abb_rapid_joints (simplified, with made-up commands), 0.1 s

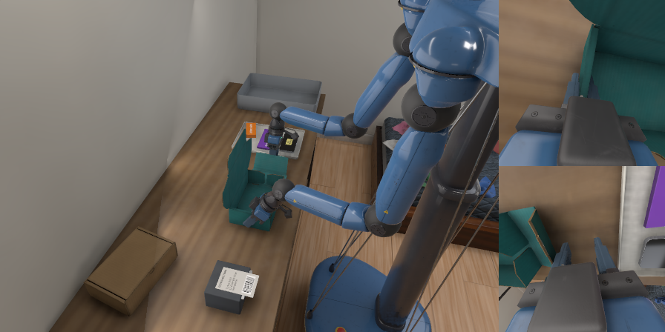R joints 13 12 79 10 -94 -12, 498 -275 38, 0 19 -98, -2 -98 -19, 46. L joints -19 -4 91 -12 -56 22, 510 107 27, 54 -1 -84, -1 -100 0, 14. Torso joints 747. Base. Camera 278 969 1004, 20 -75 -63, -96 -26 1
T_ROB_R: MoveAbsJ [13.5,12.2,79.5,10.4,-94.2,-12.0], v10, fine, tool0;
T_ROB_R: g_MoveTo 46.2;
T_ROB_L: MoveAbsJ [-19.0,-3.8,91.0,-11.7,-56.4,22.3], v10, fine, tool0;
T_ROB_L: g_MoveTo 14.0;
Set_torso [747.3];
Set_base [0.0,0.0,0.0];

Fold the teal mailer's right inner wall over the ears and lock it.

T_ROB_R: MoveAbsJ [12.8,11.9,80.5,16.6,-95.7,-10.8], v300, fine, tool0;
T_ROB_R: g_MoveTo 52.3;
T_ROB_L: MoveAbsJ [-19.1,-3.6,89.5,-12.2,-54.6,22.9], v60, fine, tool0;
T_ROB_L: g_MoveTo 11.4;
Set_base [-0.1,0.0,0.0];
